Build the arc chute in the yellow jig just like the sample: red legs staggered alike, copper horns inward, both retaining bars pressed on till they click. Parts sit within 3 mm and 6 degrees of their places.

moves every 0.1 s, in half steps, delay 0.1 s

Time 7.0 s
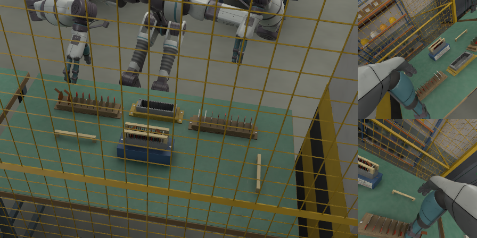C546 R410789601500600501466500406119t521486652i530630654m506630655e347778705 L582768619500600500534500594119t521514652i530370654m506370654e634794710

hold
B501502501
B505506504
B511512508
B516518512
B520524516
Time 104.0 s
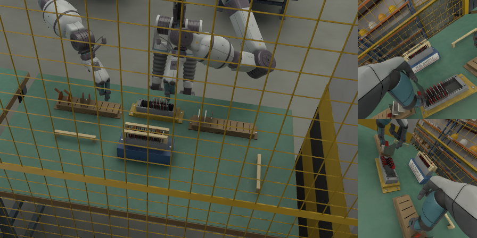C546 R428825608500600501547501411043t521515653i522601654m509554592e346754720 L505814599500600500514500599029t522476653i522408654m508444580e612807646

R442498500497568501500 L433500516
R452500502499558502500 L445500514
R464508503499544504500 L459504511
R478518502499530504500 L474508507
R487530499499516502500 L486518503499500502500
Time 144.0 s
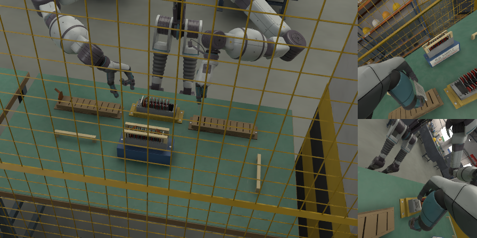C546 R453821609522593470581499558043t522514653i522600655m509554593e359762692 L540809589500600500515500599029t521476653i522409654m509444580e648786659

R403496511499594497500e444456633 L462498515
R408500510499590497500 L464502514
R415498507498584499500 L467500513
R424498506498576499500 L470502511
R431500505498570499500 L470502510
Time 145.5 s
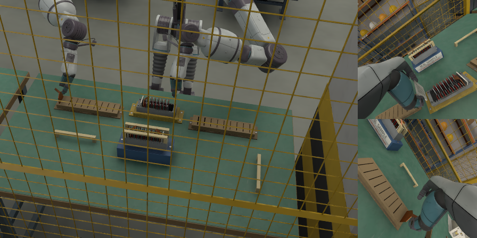C546 R386821614466594499503500400043t522514653i522600655m509554593e343749738 L513809599500600500514499599029t521476653i522409654m509444580e624794644

R470540501499528502500 L487528506e490514503
R483552500499516502500 L491540505e498518510
R494556500 L495546502e504518517
R500548500 L498542499e506514517
R500538500 L502536501
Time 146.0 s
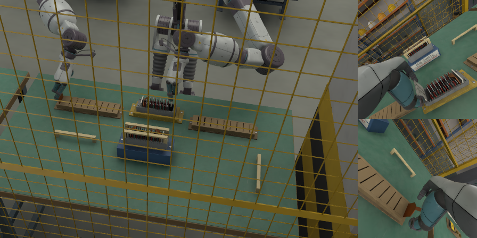C546 R380833614466594505485500401043t522514653i522600655m509554593e344753734 L510818600501600501514499599029t521476653i522409654m509444580e622798645

R500524500 L502522501
L500508500
hold
hold
L500500500500498500500
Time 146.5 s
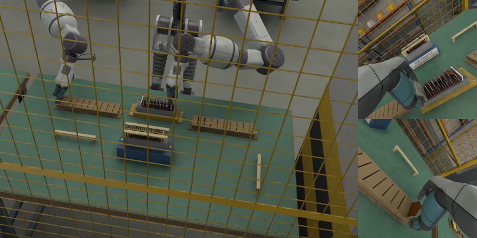C546 R380837614465594505485500401043t522514653i522600655m509554593e344755733 L510822600500600501515499599029t521476653i522409654m509444580e623800648

hold
hold
R497502501500502500500
hold
hold
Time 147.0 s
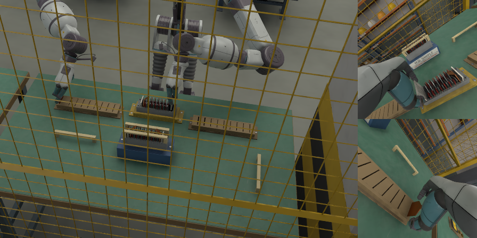C546 R380837614465594506484500401043t522514653i522600655m509554593e344755733 L510822600500600501514499599029t521476653i522409654m509444580e623800647

R498500499
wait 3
Rt500504500i500497500 L500502500
Rt500508500i500493500 L500504500
Rt500511500i500490500 L500508500
Rt500511500i501490500 L500510500
Rt500502500i500497500m500500499 L500512500
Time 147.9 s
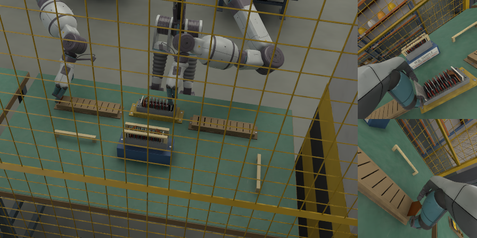C546 R380837614465594506484500401033t522521653i522594655m509554593e344755733 L510823600500600500514499599029t521476653i522409654m509444580e623801648

Rt500504499i500496499m500500496 L500512500
L500518500
Rt500507499i500493499m500500496 L500524500
Rm500500496 L502526501
Rm500500496 L502528501t501494499
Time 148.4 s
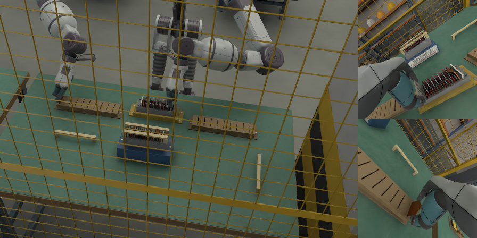C546 R380837614465594506484500401029t521524653i522591654m509554589e344755733 L510827600501600501514499599029t521476653i522409654m509444580e623802649

Ri501494499m500500496 L499528502
Rm500500496 L499524502
L500516500e506500502
Rm500500497 L500510500
L500506500
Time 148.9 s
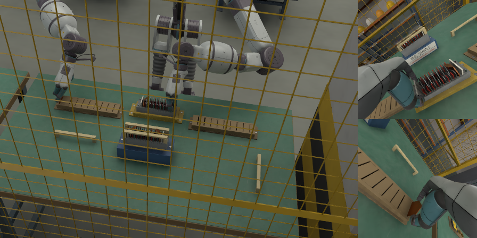C546 R380837614465594506484500401029t521524653i522591654m509554582e344755733 L510834600501600500514499599028t522475653i522408654m509444580e624804652

Rm500501498
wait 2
Rt500503500i500497500
Rt500499500i500499500m500499501
Ri500501500
Rt500499500
Ri500501500
Rt500499500i500501500
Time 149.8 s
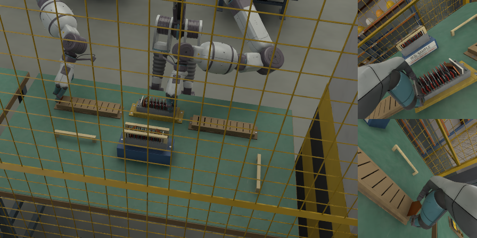C546 R380837614465594506484500401031t521522653i522593655m509554581e344755733 L510834600501600500514500599028t522475653i522408654m509444580e624804652

Rt500495500i500505500
Rt500493500i500508500m500500506
Rm500500508
Rm500500508
Rm500500506
Rm500500504
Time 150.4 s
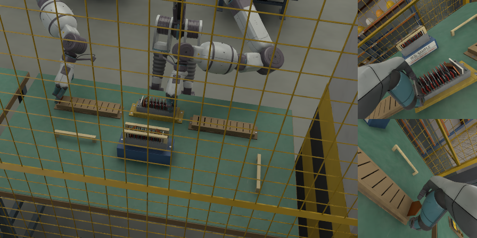C546 R380837614465594506484500401042t521515653i522601655m509554589e344755733 L510834600501600500514500599028t522475653i522408654m509444580e624804652

R502500501
R504498501m500500502
hold
R500498500500498500500
R500500500
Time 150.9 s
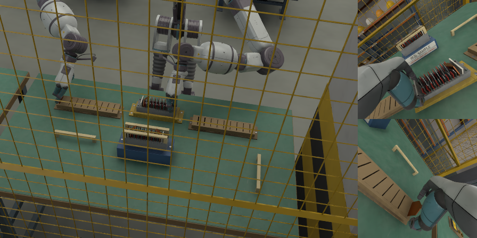C546 R380837614465594506484500401042t521515653i522601655m509554593e344755733 L510834600501600500514500599028t522475653i522408654m509444580e624804652

hold
hold
R498500499
R496502499500498500500
hold
hold
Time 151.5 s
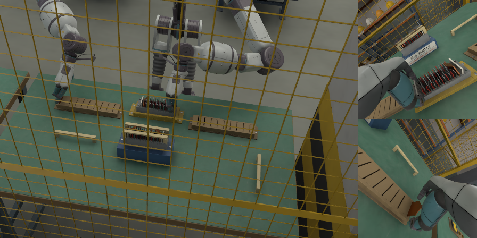C546 R380837614465594505486500401042t521515653i522601655m509554593e344755733 L510834600500600500514500599028t522475653i522408654m509444580e624804652

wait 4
Rt500504500i500497500
Rt500507500i500493500
Rt500510500i500490500
Rt500511500i500489500
Rt500503500i500497500m500500499
Rt500504499i500496499m500500496
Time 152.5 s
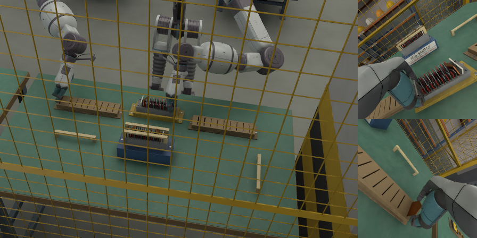C546 R380837614465594505486500401029t521523653i522592655m509554593e344755733 L510834600501600500514500599028t522475653i522408654m509444580e624804652

hold
Rt501507499i501493499m500500496
Rm500500496
Rm500500496
Rm500500496
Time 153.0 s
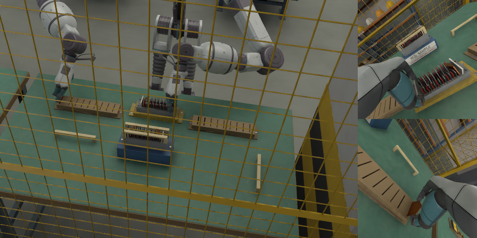C546 R380837614465594505486500401028t522524653i522591654m509554588e344755733 L510834600501600500514500599028t522475653i522408654m509444580e624804652

Rm500500496
hold
R500494500m500500497 Lt500497500i500503500
R502486501 Lt501500500i500501500
R502472501m500501498 L500492500t500501500i500499500
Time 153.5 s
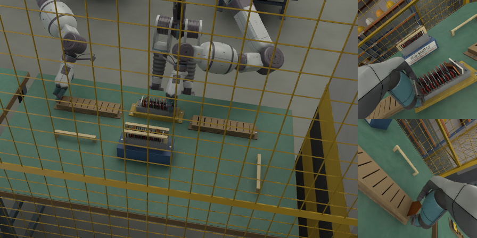C546 R380837614465594505486500401028t522524653i522591654m509554582e344755733 L510834600501600500514500599029t522476653i522408654m509444580e624804652

R502456501 L500478500t500501500
R500444500 L500460500t500501500i500499500
R500438500 L500446500t500501500i500499500
R503434499 L503446497500498500500t500505500i500495500m500500501
R509436499 L510458491500496500500t500508500i500493500m500501506
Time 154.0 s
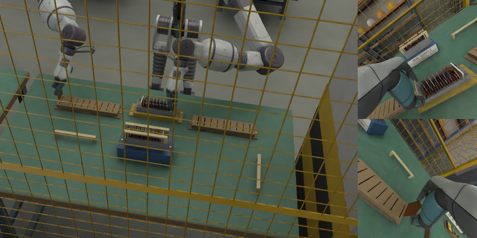C546 R380825614465594505486500401029t522524653i522591654m509555580e344752735 L510827600500600500514500599031t522477653i522406655m509444580e624802649

R522442498 L521474480500490500500m500500507e507482492
R543452496 L535490467500484500500m500500507
R563468493 L551498454500478500500m500500507
R582484490 L562502443500470500500i500499500m500501506
R598492488e517530425 L570500433498466499500
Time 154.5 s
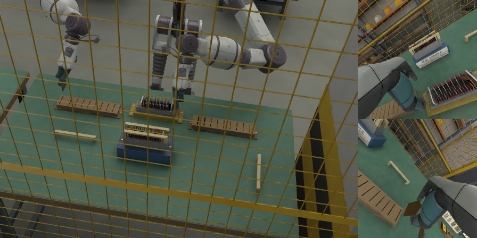C546 R389811614465594505486500401029t522524653i522591654m509555580e344751731 L518820593500600500502500600042t522485653i522400655m509445588e626798648

R611498487e525534411 L580502424498462499500e518486503
R624502487e535542398 L589500417498458499500m500500501e517484500
R635500485e546546385 L594498411498454499500e510484497
R642502486e561550376 L599504408499452497500e504488495
R647500484502500501500e574548370 L602504403497450497500e499488491
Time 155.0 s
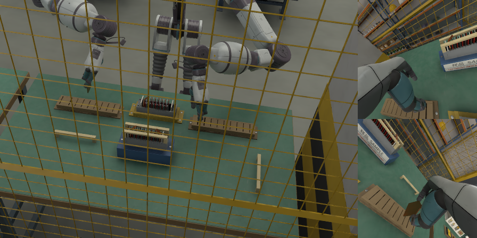C546 R419810610465594505486500401029t522524653i522591654m509555580e352761707 L540820573500600500466500594042t522485653i522399655m509446593e630795649

R651500483e588546367 L605510400496450499500e494490489
R653500484e600542370 L605516400496450499500e487492484
R650500485e608538377 L604520402497450497500e480494479
R648500486e610516383 L600526407497452497500e471494475
R642500486e605466385 L595528409497454497500e466492471
